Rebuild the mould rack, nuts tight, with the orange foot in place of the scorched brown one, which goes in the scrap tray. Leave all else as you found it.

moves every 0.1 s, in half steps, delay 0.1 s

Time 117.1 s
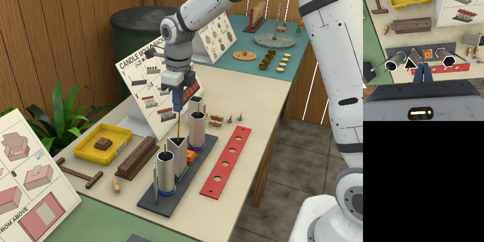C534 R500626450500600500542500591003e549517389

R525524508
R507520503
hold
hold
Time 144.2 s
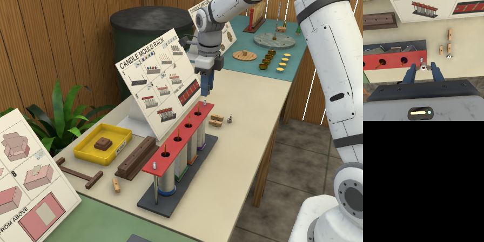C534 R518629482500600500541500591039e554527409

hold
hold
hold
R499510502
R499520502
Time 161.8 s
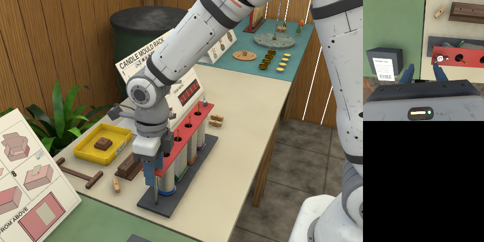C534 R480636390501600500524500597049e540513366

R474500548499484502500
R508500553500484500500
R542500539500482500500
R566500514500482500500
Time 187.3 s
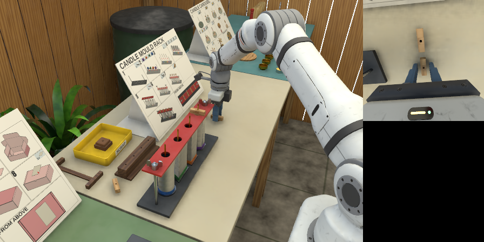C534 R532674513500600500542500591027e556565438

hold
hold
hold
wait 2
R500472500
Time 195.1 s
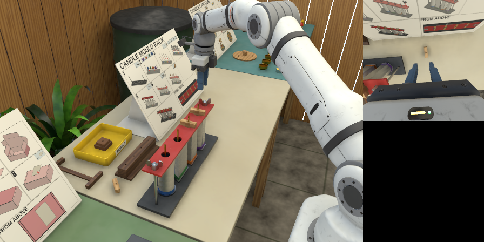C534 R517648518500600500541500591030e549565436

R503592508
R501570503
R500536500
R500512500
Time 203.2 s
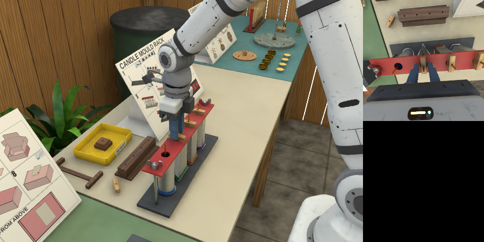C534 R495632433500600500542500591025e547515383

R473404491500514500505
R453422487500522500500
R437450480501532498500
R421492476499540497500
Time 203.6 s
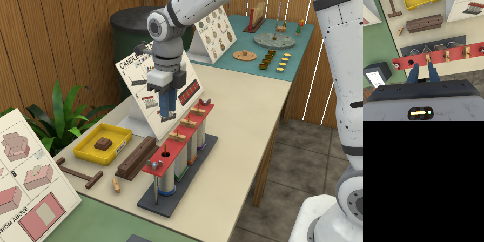C534 R486615430500600500557500582025e548512378

R409528473500546500500
R409554473500546500500
R416568474499544502500
R425580477501538503500
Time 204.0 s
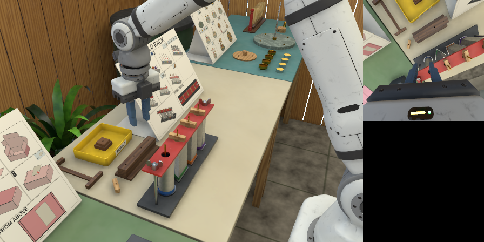C534 R469623425501600500578499562030e538518380

R434588481502534501500
R444596483500528500500
R456604486499522502500
R472608490501514503500
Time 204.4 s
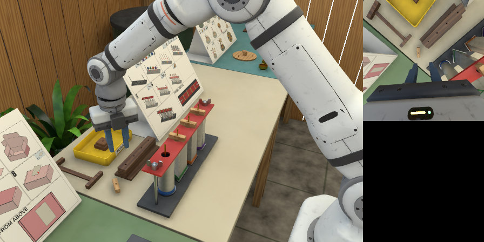C534 R454646421501600500592499540030e520533384

R481606494501510503500
R488592497499506502500
R494572500
R500538500
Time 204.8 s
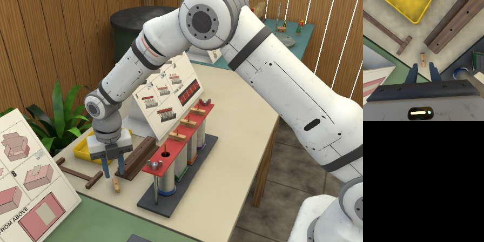C534 R451666420500600500594500535030e511544388

R501512498
hold
hold
R502514501
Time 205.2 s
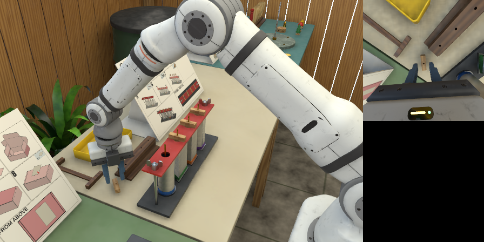C534 R451667420500600500594500535030e510544388

R502526501
R500530500
R498524499
R501516498
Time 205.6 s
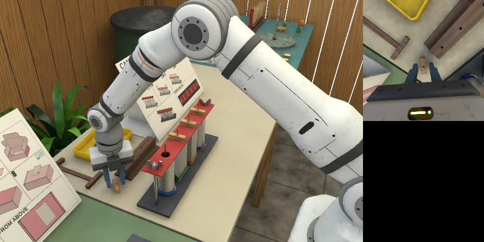C534 R451673420500600500594500535030e508548389

R500510500
hold
hold
R500498500500500500470
hold
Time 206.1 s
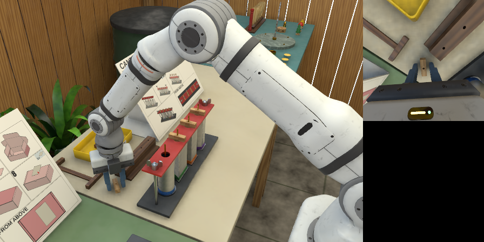C534 R451674420500600500594500535030e508549390

hold
hold
hold
hold
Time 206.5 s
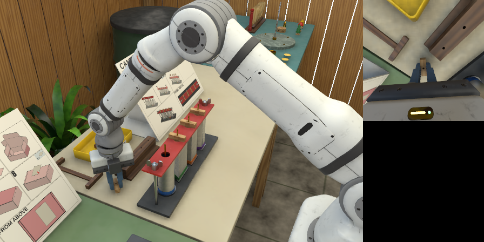C534 R451674420500600500594500535014e508549390

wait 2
R500474500
R500448500
R503438499
R501450498
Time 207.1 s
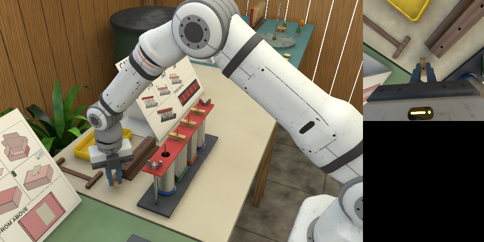C534 R451667420500600500594500535014e511543388

R500472500
hold
hold
R500500500
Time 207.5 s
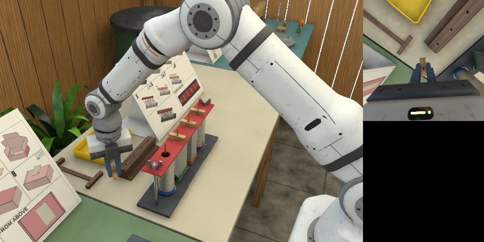C534 R451662420500600500594500535014e512541387

R500494500
R506466500500496500500
R513436499500490500500
R532416496500482500500
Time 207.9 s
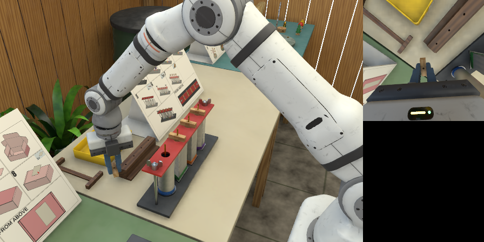C534 R452655420500600500592500539014e516537386

R548410494500472500500
R563414494500462500500
R574420494501454498500
R581426493499450497500
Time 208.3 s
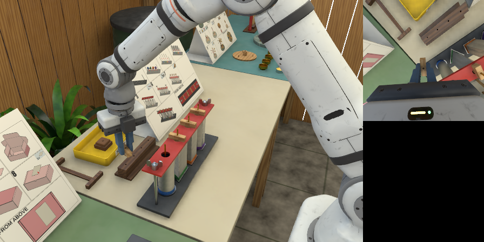C534 R465636419499600500578500562014e530522380

R584432492498450499500
R582444491498450499500
R577460493501452498500
R556492495501464498500
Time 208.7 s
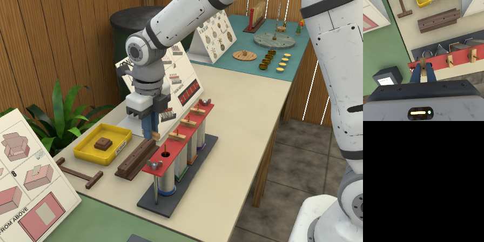C534 R483624417500600500550500586014e546512374

R534522497498478499500
R515538500498490499500
R504536500
R501520498
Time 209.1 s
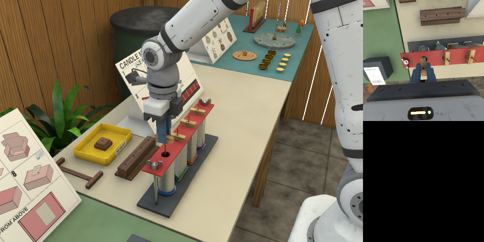C534 R488630416500600499541501591014e546512375

R500506500
hold
hold
R500522500
R502542501
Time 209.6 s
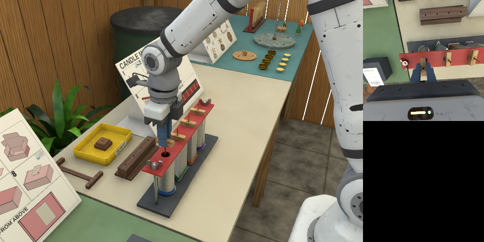C534 R488632416500600500541500591014e545513376

R501540503
R500524500
R501516498
R500514500
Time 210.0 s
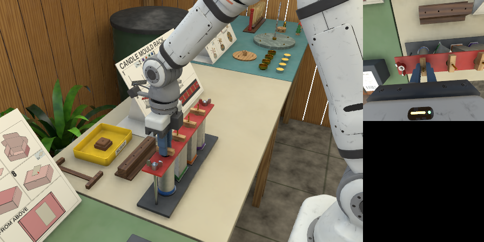C534 R488639416500600500541500591014e542515378

hold
hold
R500502500500500500514
R500500500500500500511
hold
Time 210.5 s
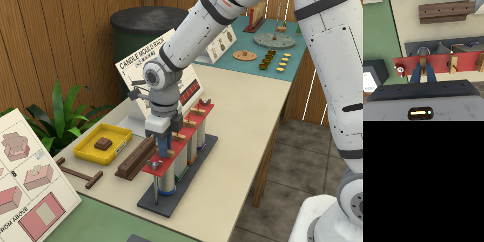C534 R488640416500600499541500591014e541516379

hold
hold
hold
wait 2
R503474499
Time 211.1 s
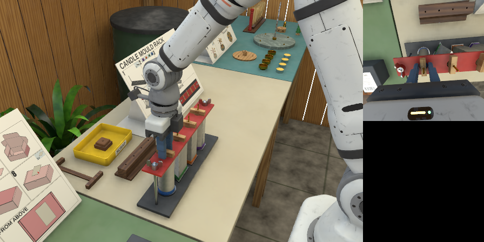C534 R488640416500600500541500591025e541516379

R509446499
R522426500
R536420502500500500535
R549424503
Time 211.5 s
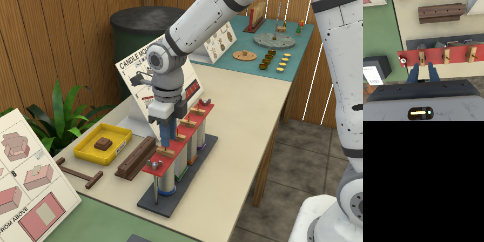C534 R492626417500600500541500591025e551510373

R559430503
R568438504
R572448504
R562460502
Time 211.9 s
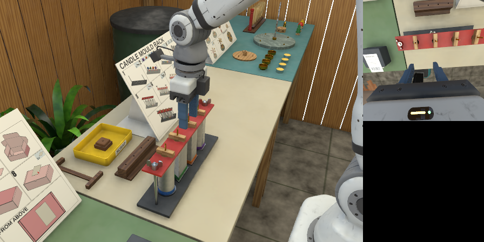C534 R506612417499600500541501591059e565505364

R547474502501500498500
R525488502
hold
R500500500
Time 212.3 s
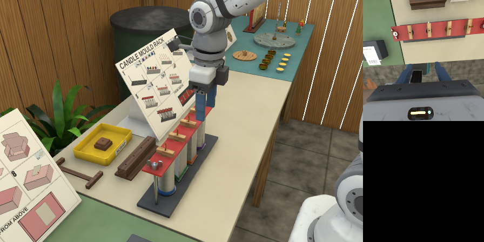C534 R513608417500600500541500591060e570503361

hold
hold
hold
hold
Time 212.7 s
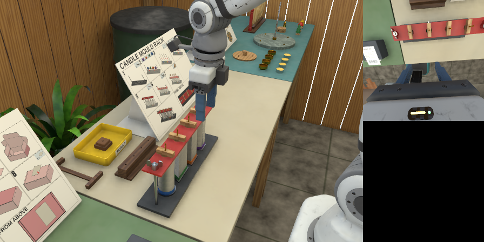C534 R513608417500600500541500591060e570503361

hold
hold
hold
hold
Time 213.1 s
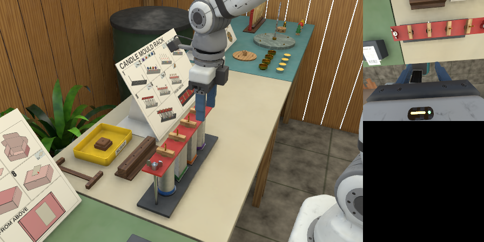C534 R513608417500600500541500591060e570503361

done
